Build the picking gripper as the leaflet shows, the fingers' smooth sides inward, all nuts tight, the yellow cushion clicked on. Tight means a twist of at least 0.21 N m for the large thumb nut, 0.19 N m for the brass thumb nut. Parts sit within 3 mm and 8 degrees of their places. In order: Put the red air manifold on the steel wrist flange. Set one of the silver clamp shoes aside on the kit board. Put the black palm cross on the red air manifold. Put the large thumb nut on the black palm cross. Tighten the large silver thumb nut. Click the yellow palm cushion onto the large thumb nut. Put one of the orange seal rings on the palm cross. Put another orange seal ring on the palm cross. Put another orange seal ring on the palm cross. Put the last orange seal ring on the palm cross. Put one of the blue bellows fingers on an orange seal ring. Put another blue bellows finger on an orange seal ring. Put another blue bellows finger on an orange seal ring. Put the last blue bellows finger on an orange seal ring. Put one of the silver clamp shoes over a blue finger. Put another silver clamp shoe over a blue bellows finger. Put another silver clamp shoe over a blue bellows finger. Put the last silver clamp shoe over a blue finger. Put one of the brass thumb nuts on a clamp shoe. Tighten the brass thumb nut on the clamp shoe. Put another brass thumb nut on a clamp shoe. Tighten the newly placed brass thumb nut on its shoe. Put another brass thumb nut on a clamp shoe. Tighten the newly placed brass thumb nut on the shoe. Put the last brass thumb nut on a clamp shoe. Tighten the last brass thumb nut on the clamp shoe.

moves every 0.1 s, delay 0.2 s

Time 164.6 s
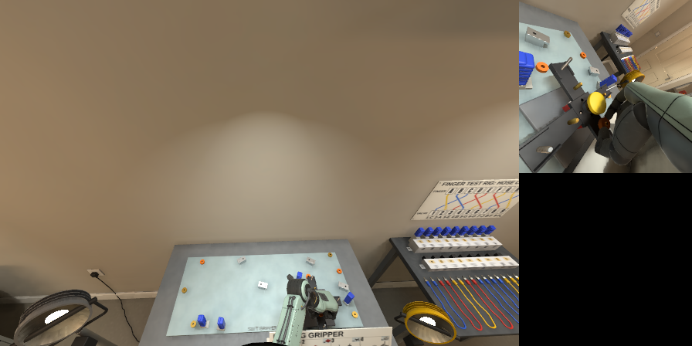C536 R566744321506597474596502528009t522536629i524574631m508553581r487550572e502672245

R500506500
R500505500
R500504500
hold
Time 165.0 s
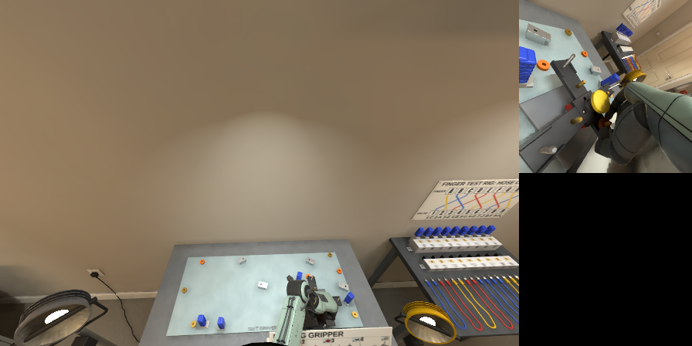C536 R566746321506597474596502528009t522536629i524574631m508553581r487550572e502672246

hold
Ri500498499m500500501
R499500500t500501500i500499500
Rt500499500i500501500m500500499
R500499500m500500499
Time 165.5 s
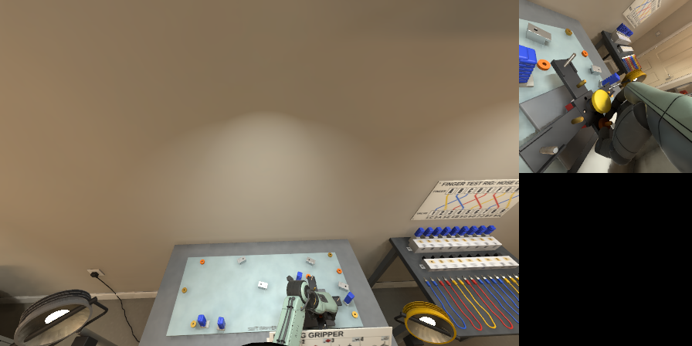C536 R566747322506597475596502528009t522536629i524574630m508553581r487550572e502672246

Rt500499500i500501500
R500498500t500498500i500501500
R500491500t500496500i499503500
R499484500t500493501i499507500m500500503r500499502
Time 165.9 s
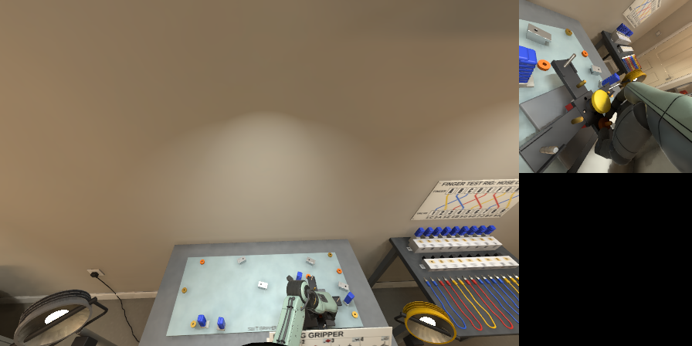C536 R566746321506597475596502528011t522534629i524576631m508553581r487550572e502672246

R492475503500498500500t500495500i499507500m500500506r500499505
R483469508500494500500t500498499m500500506r500499506
R470473514500489500500m500500505
R459480518500485500500r500500503
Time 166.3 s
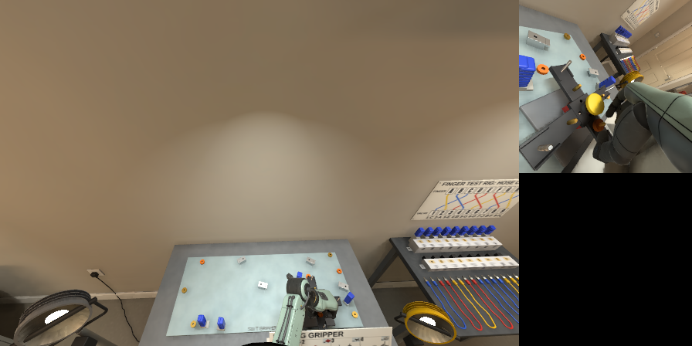C536 R564739322506597475596502529020t522528630i523582631m508553584r487549574e501672244

R453487521499483500500m500500502
R451491522499482501500
R451494523500482501500
R451496523500482501500
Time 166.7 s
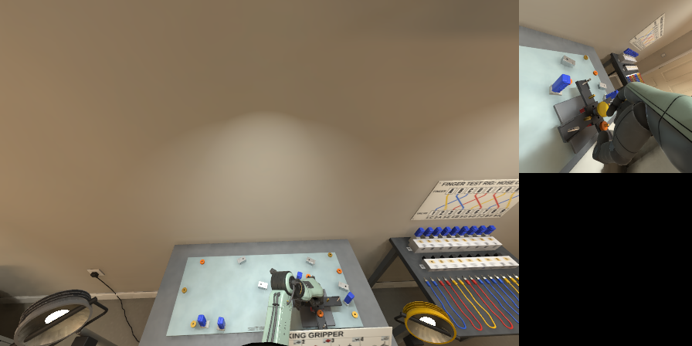C536 R549730330512597477588501548021t522528628i522584631m508553589r487549579e500672240

R451497522500482501500
R451497522500482501500
R450498523500481501500
R450499523500481502500
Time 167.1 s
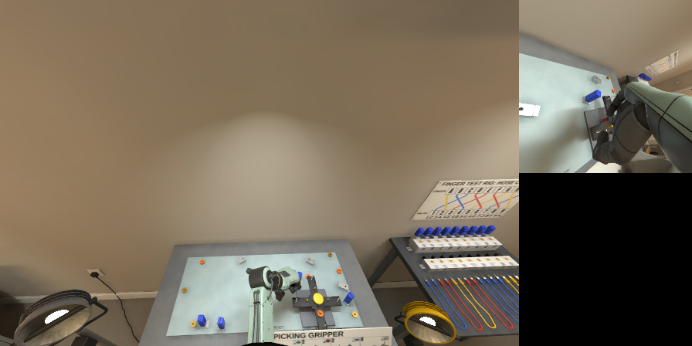C536 R528727340518596480572501570021t522528628i522584631m508553589r487549580e500672241

R451499522500482502500
R451500522501482501500
R450500523501482501500
R450500523500482501500
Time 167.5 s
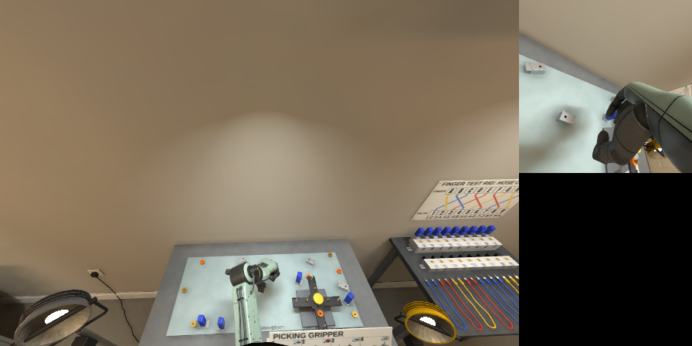C536 R506726349523596486550501587021t522528628i522584631m508553589r487549580e499672245

R451501522500481501500
R451501522500481501500
R451501523500482501500
R451501523501482501500
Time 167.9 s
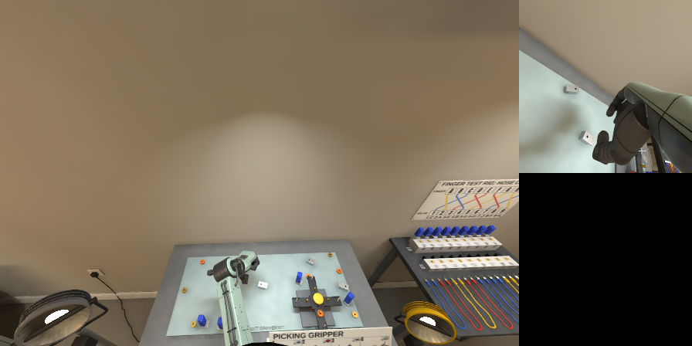C536 R485726359526596493525501597021t522528628i522584631m508553589r487549580e496672252

R451502522501481501500
R451502522500481501500
R451502522500482502500
R451503522501482502500
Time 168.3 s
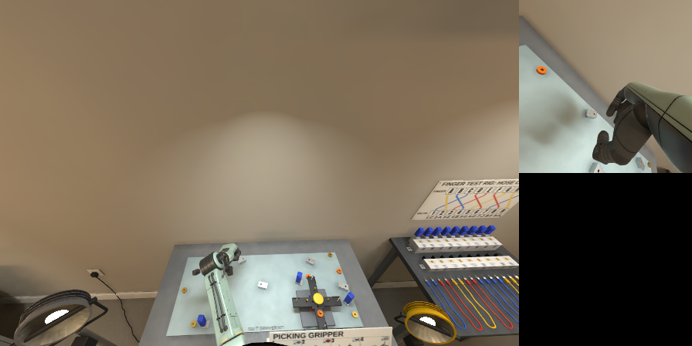C536 R464727370527596500497501600021t522528628i522584631m508553589r487549580e490670262

R451505522501482501500
R451506522500482501500
R452508522500482501500
R454511522501482501500
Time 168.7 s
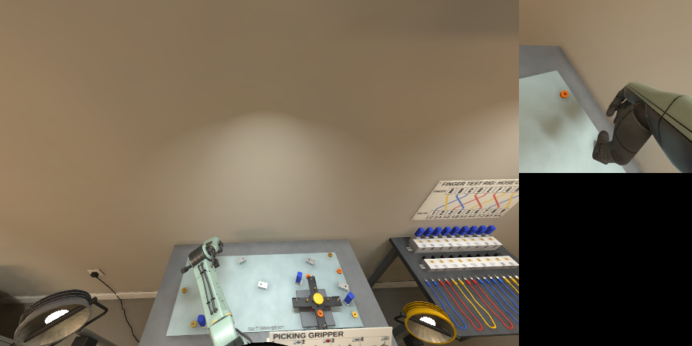C536 R443728380526596507470501596021t522528628i522584631m508553589r487549580e482666273

R462516517501485502500
R471519513501488502500
R482520508500493502500
R491518504500497501500
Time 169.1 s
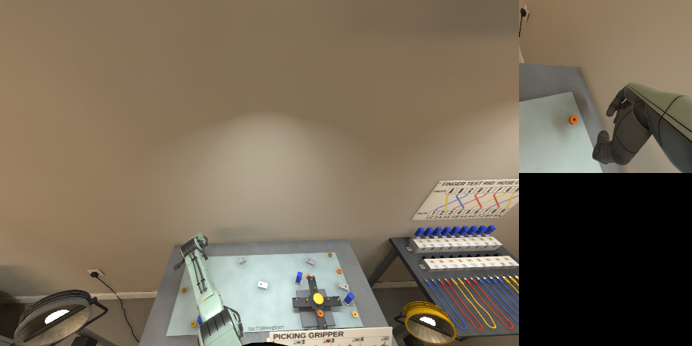C536 R423733389524596513448501585021t522528628i522584631m508553589r487549580e473658286

R497513501
R499504500501499501500
hold
R501500500
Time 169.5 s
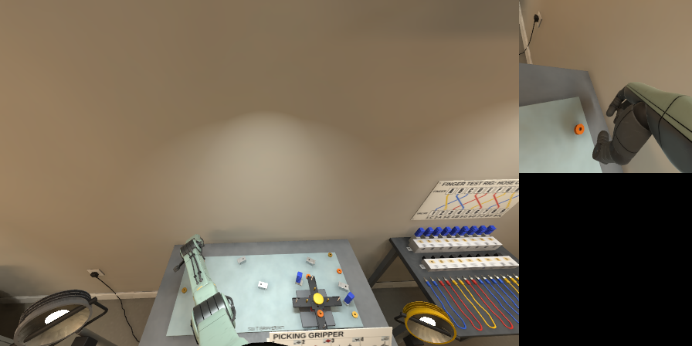C536 R418741391522596515442501581021t522528628i522584631m508553589r487549580e468653292

hold
R500504500e500504500
R500511500e500511500
R500519500e500517501
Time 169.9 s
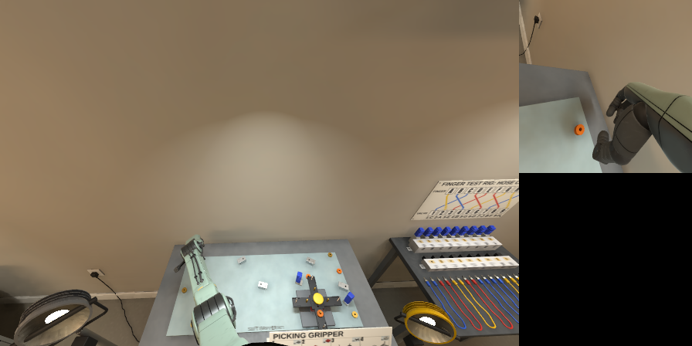C536 R418741391521596515441500581021t522528628i522584631m508553589r487549580e469653292

R500525500e499519502
R500526500e499519502
R500522500e500520501
R500518500e500520500
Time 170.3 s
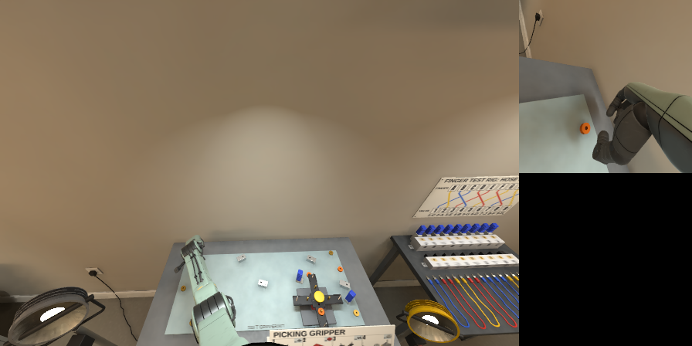C536 R418742391521596515441500581021t522528628i522584631m508553589r487549580e468652293

R500518500e500520499
R500514500e502523497
Re502516497
hold
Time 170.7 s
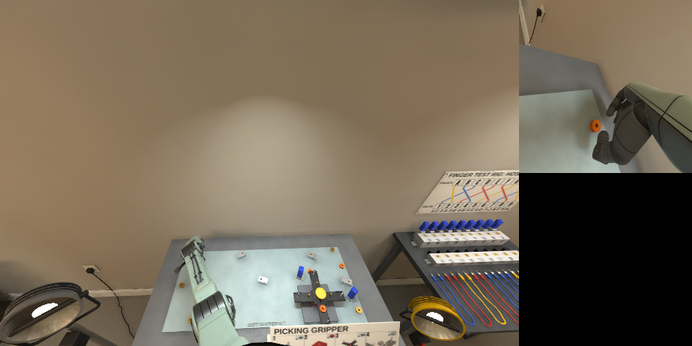C536 R418743391521596515441500581021t522528628i522584631m508553589r487549580e468652293

hold
hold
hold
R500507500
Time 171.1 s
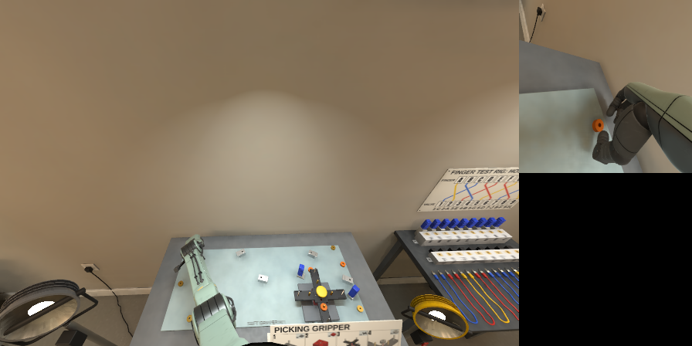C536 R418741391521596515441500581021t522528628i522584631m508553589r487549580e469653292

R500513500
R500513500
R500510500
R501506500
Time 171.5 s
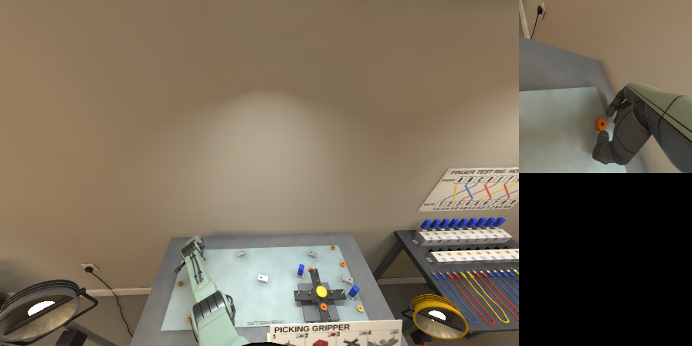C536 R418744391522596515441500581021t522528628i522584631m508553589r487549580e468652294

hold
hold
Rt500501500i500498500
Rt501505500i501495500
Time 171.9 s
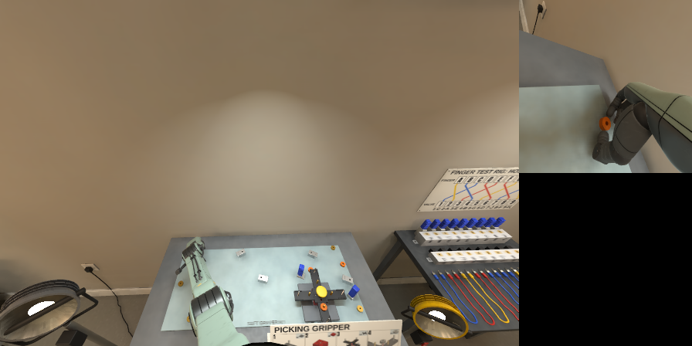C536 R418746391521596515441500581021t522528628i523584630m508553589r487549580e467650296

hold
Ri501495500
Rt500502500i500495500
Rt500502500
Rt500502500i500496500
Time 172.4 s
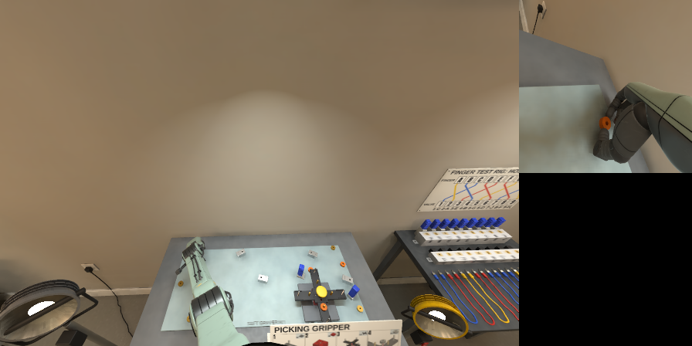C536 R418746391521596515441500581014t522533628i524579630m508553589r487549580e467650295

Rt500503500i501496500
Rt500500499i500499500
Rt500502499i500498499m500500497r500500497
Rt500503498i500497498m500500496
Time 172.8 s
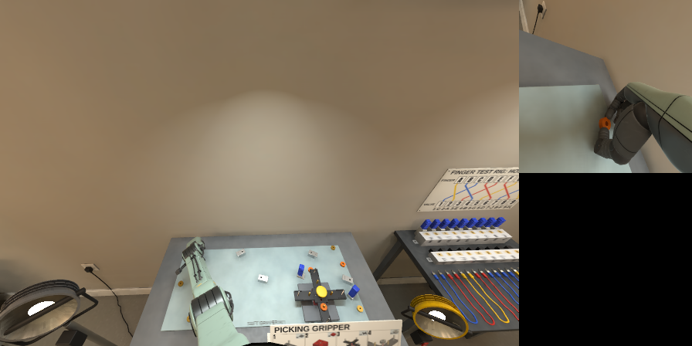C536 R418746391521596515441500581010t522535629i524575630m508553589r487549580e467650295

Rt501504499i501496499r500500496
Rt500504499m500500496r500500497
Rt500503499m500500496r500500497
Rm500500496r500500497
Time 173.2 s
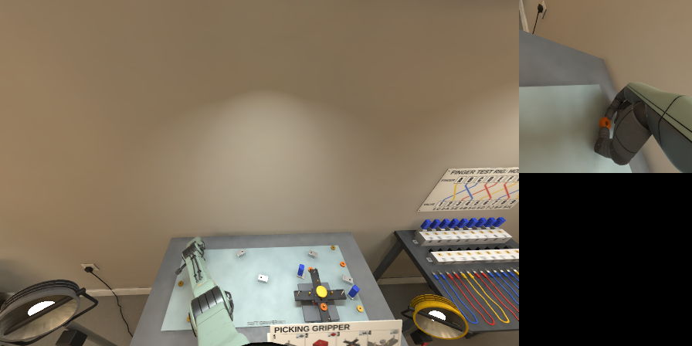C536 R418746391521596515441500581009t523536628i524574630m508553585r487549576e467650295

Rm500500496r500500497
R500496500m500500496r500501497e500495500
R500487500m500500497r500501497e500486500
R499479500t500502499m500501497r500501497e500480500
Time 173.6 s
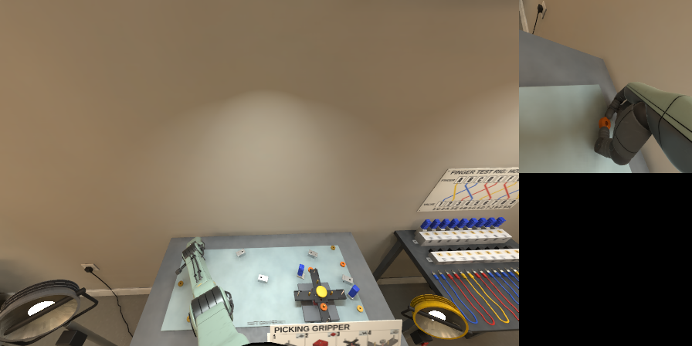C536 R418746391521597515441500581009t523536628i524575630m508553580r487549572e467650295

R500477500t500501500i500497499m500501499r500501498e500479500
R500480500m500500502r500500501e499478501
R500487500m500499504r500500503e499483502
R500495500t500501499r500499503e500493501
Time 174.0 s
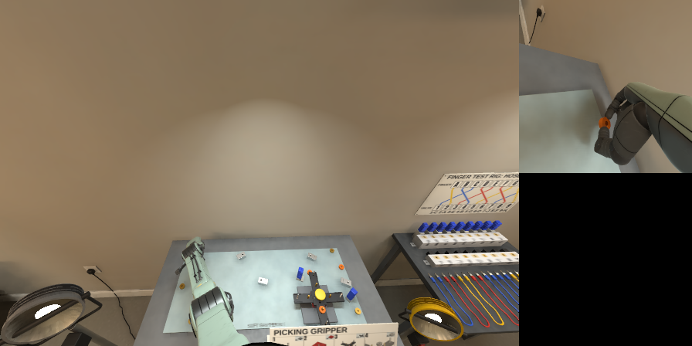C536 R418746391521596515441500581009t523536629i524575631m508554577r487551569e467652295

hold
hold
hold
R501491500m500500501r500500501
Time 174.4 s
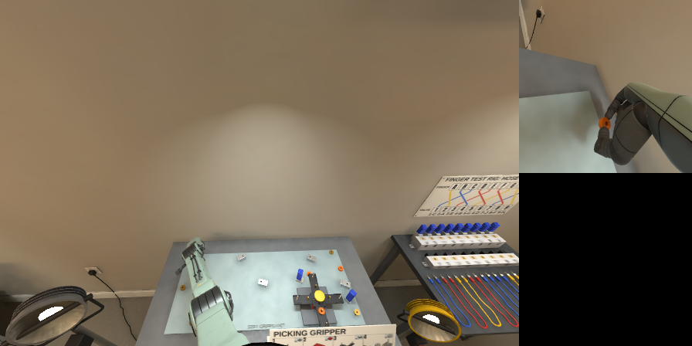C536 R418747391521596515441500581009t523536629i524575631m508553581r487550572e467650295

R503482499
R508477498500499500500
R514475496500498500500
R520475494500497500500t500502499r500500499
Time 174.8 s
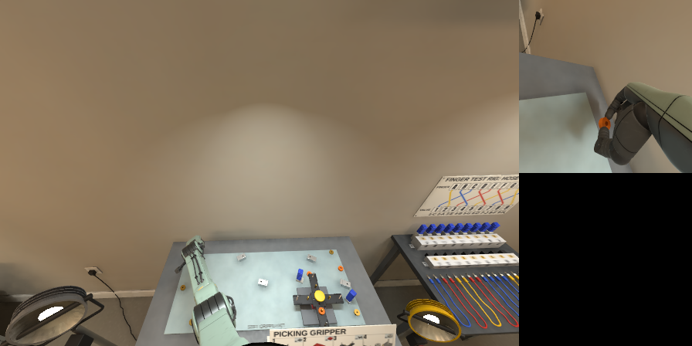C536 R419741391521596515441500581009t523536629i524575631m508553581r487550573e469653292

R529479491499495500500i501496498m500500499
R538482489499493500500t500503499m500500498r500501498
R545486486500492500500i501495498m500500497r500501497
R550489485500492499500m500500497
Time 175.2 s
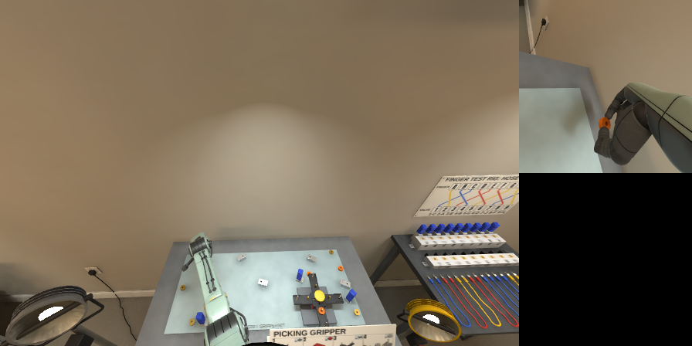C536 R429731388520597517436500577009t523536629i524574630m508553581r487550572e478660283

R552492485499492499500m500501497r500501497
R551494486499492500500
R551496485499491500500
R552497485499491499500
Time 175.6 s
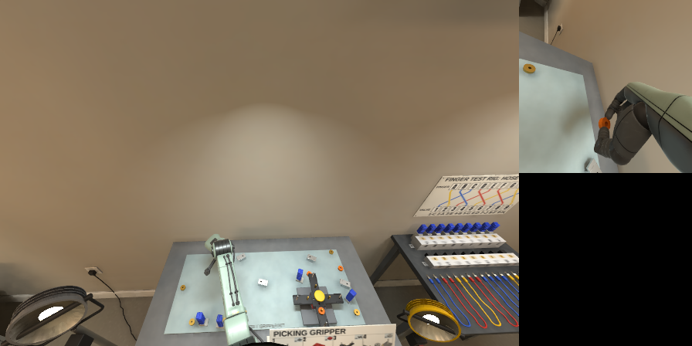C536 R450726382518597519427499568009t523535629i524574630m508553577r487551568e489667272

R553498485500492499500
R552498485499492499500
R552499485499491499500
R552500485499491499500
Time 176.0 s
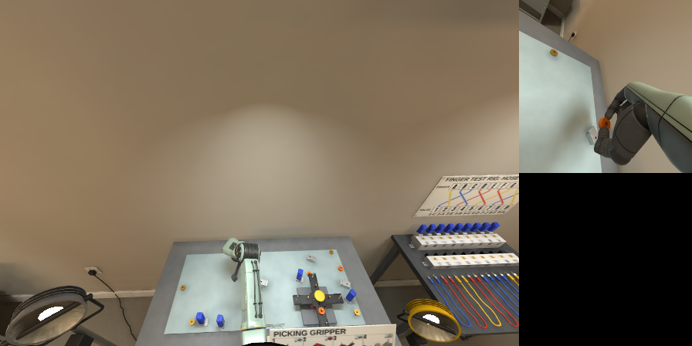C536 R473725375515596522419499558009t523535629i524574630m508554577r487551568e497670263

R552500486499492500500
R552500486499492500500
R552500485499492499500
R553501485499492499500
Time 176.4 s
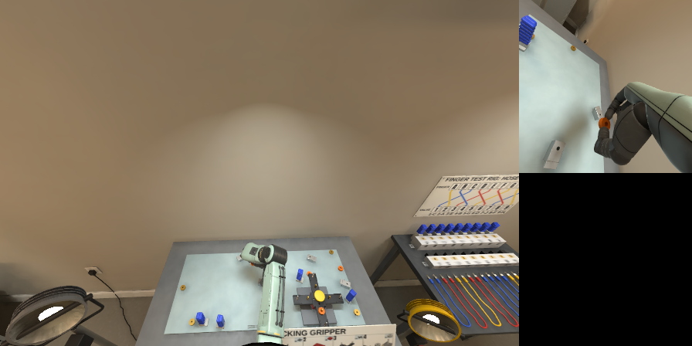C536 R495724368511596524412499547009t523535629i524574630m508554577r487551568e502670260

R553501485499491499500
R552501485499491499500
R552502485499492499500
R553502486499492499500
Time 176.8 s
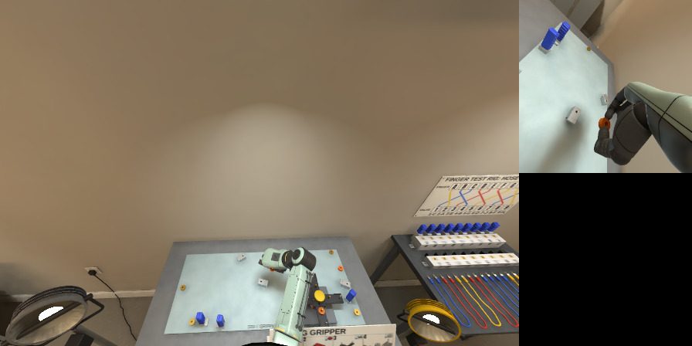C536 R517724362508596526406499534009t523535629i524574630m508554577r487551568e508670262

R552502485498491499500
R552502485498491499500
R552503485499492499500
R551505486499492499500
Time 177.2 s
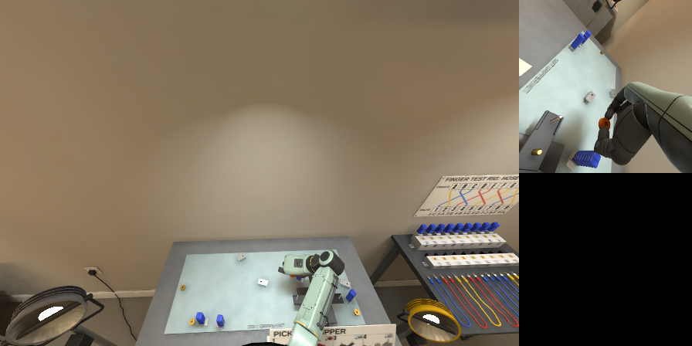C536 R540724355505596526402500521009t523535629i524574630m508554577r487551568e517667267

R546508487499493500500
R538510489499494500500
R524513493499496499500
R511515497
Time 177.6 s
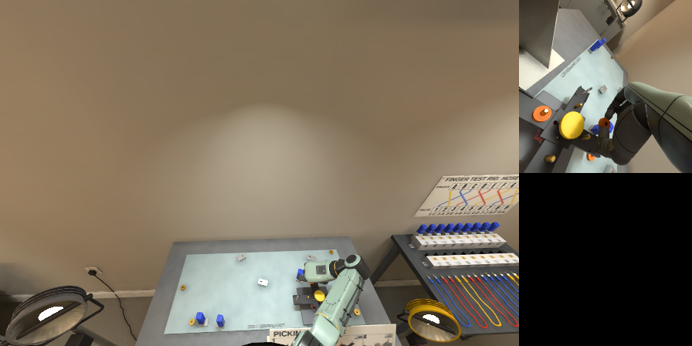C536 R560727349502596527401499510009t523535629i524574630m508554577r487551568e530662273

R503510499
hold
hold
hold
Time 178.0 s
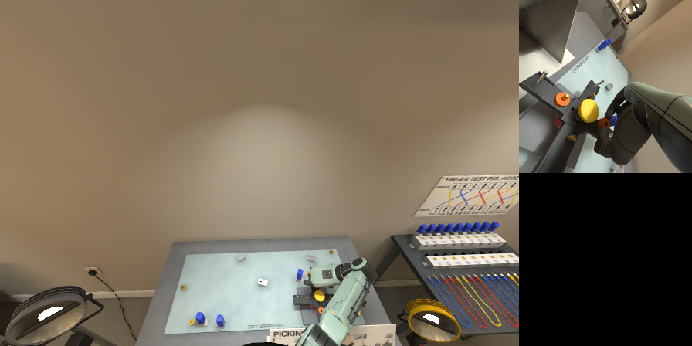C536 R565732348502596526400500507009t523535629i524574630m508554577r487551568e535659276

hold
R499500501498500498500
R497499502496500496500
R497500502497500496500
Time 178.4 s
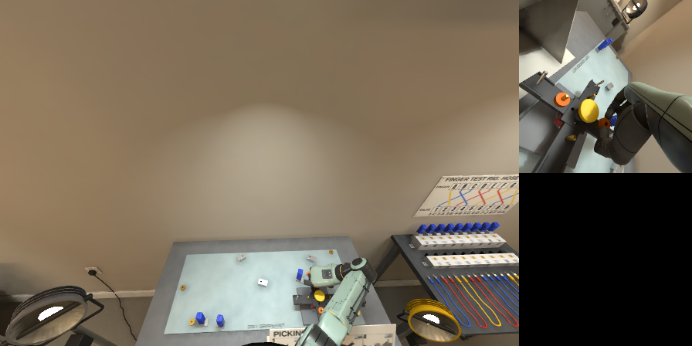C536 R565732348502597526400500508009t523535629i524574630m508554577r487551568e535660276

R499502501499500497500
R500504500
R500505500
R500505500
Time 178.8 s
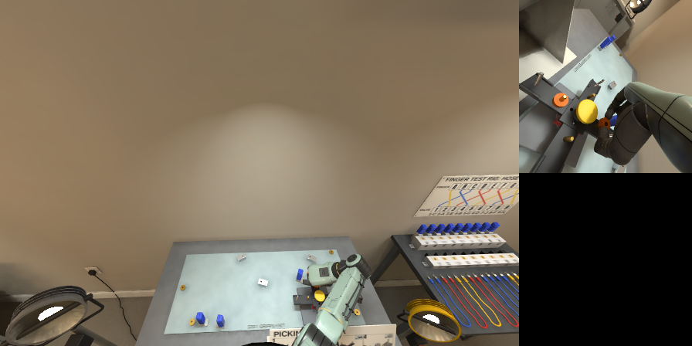C536 R564733348507597523400506507009t523535629i524574630m508554577r487551568e533660276

R500504500
R500504500
R500505500
R500505500
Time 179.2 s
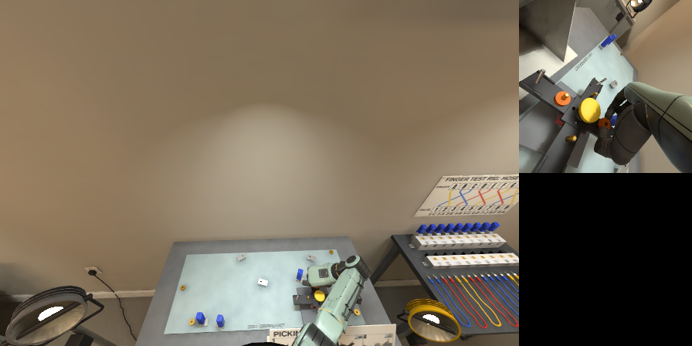C536 R564735348507597523400506507009t523535629i524574630m508554577r487551568e533660276

R500505500
R500505500
R500505500
R500504500
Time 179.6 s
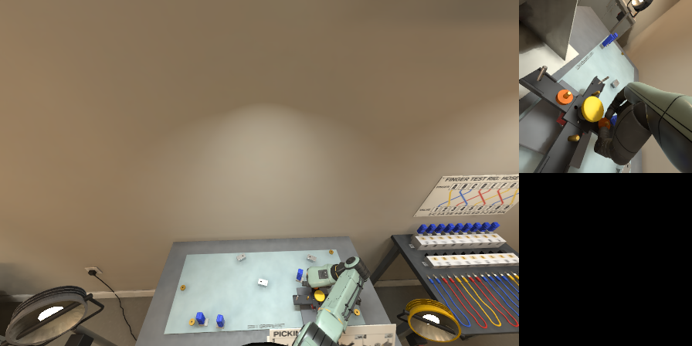C536 R564737348507597523400506507009t523535629i524574630m508554577r487551568e533660277

R500504500
R500504500
hold
hold
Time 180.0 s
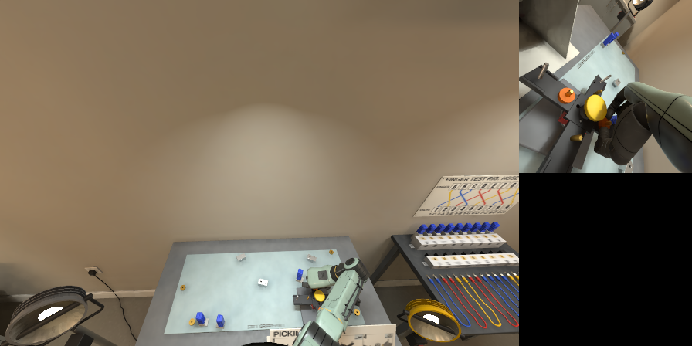C536 R564739348507597523400506507009t523535629i524574630m508554577r487551568e534659277

R500501500t500502499i500498499
R500500500t501500500i500499500
Rt500499500i500501500
R500499500
Rt500498500i500501500
